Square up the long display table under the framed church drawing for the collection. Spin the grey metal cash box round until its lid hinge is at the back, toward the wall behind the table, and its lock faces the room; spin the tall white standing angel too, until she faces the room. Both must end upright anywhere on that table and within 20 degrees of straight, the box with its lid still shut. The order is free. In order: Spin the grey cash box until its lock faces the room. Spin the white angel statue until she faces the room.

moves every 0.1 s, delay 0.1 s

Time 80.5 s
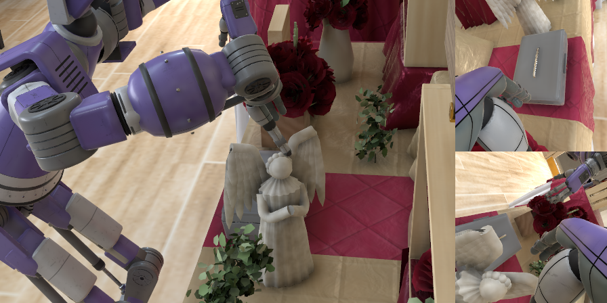C531 R512653514538592511474499597094t515492624i521601625m504601625r488602622e434623474 L492665626487596525459472586096t515512623i521395624m504394625r487394622e466637701

R501500500499498499500
hold
hold
hold
hold
hold
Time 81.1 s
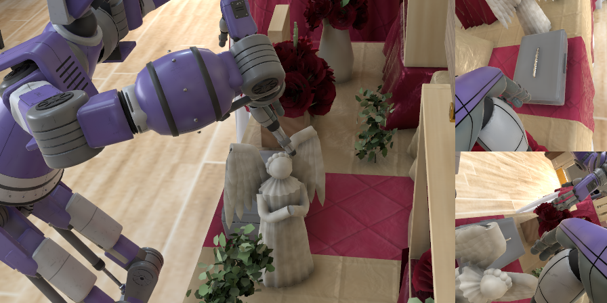C531 R512653514539591512470500596094t515492624i521601625m504601625r488602622e434623474 L492665626487596525459472586096t515512623i521395624m504394625r487394622e466637701

R500500499
hold
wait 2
R498503507500501500500
R497507513500502500500
R498513509500502500500
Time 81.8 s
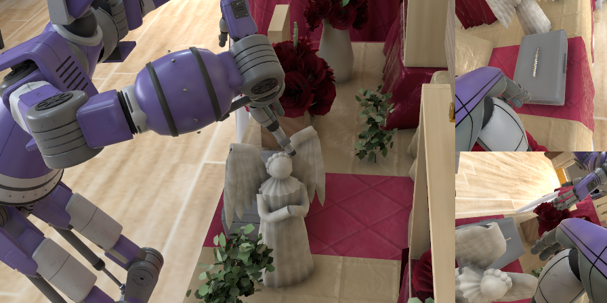C531 R512654516539591511472500596094t515492624i521601625m504601625r488602622e433623474 L492665626487596525459472586096t515512623i521395624m504394625r487394622e466637701

R499518503
R500522500
R500524500
R500523500
R500521500
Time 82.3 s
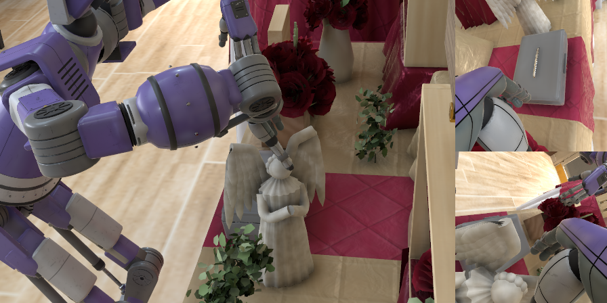C531 R511665518539591511473500596094t515492624i521601625m504601625r488602622e432627473 L492665626487596525459472586096t515512623i521395624m504394625r487394622e466637701

R500515500
R500510500
R500505500
hold
hold
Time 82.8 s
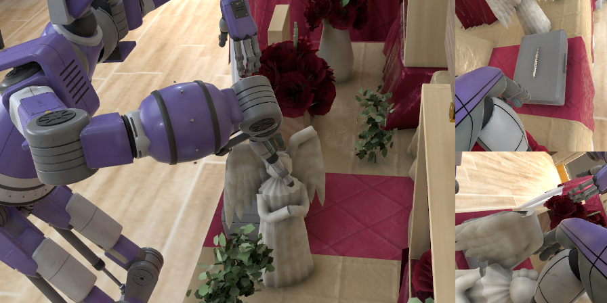C531 R511671518539591511473500596094t515492624i521602625m504601625r488602622e432629472 L492665626487596525459472586096t515512623i521395624m504394625r487394622e466637701

hold
Rt500507500i500499500m500494500r500494500
Rt500512500m500489500r500489500
Rt500512500m500488500r500488500
Rt500512500m500488500r500488500
Rt500513500m500488500r500488500
